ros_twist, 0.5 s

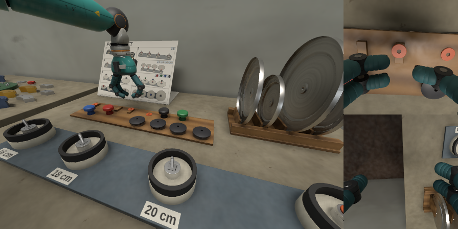R 308 -422 339, 0 1 -100, -1 100 1, 80, tips 0 -49 145, 12 48 147, -12 48 147. L 572 324 60, 1 -1 -100, 1 -100 1, 23, tips 0 21 130, 12 -19 131, -12 -19 131. Base. Head 18 29. Camera 194 28 234, 83 27 -48, 31 -95 0

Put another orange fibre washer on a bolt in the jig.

right_twist: {linear: {x: 0.000, y: 0.000, z: 0.000}, angular: {x: 0.00, y: 0.00, z: 0.00}}
right_gripper: {position: 0.080}
right_thumb: {thumb_x: 0.000, thumb_y: 0.000, thumb_z: 0.000}
right_index: {index_x: 0.000, index_y: 0.000, index_z: 0.000}
right_middle: {middle_x: 0.000, middle_y: 0.000, middle_z: 0.000}
left_twist: {linear: {x: 0.002, y: 0.005, z: -0.014}, angular: {x: 0.00, y: 0.00, z: 0.00}}
left_gripper: {position: 0.023}
left_thumb: {thumb_x: 0.000, thumb_y: 0.000, thumb_z: 0.000}
left_index: {index_x: 0.000, index_y: 0.000, index_z: 0.000}
left_middle: {middle_x: 0.000, middle_y: 0.000, middle_z: 0.000}
cmd_vel: {linear: {x: 0.000, y: 0.000}, angular: {z: 0.000}}
head: {pan: 0.00, tilt: 0.00}
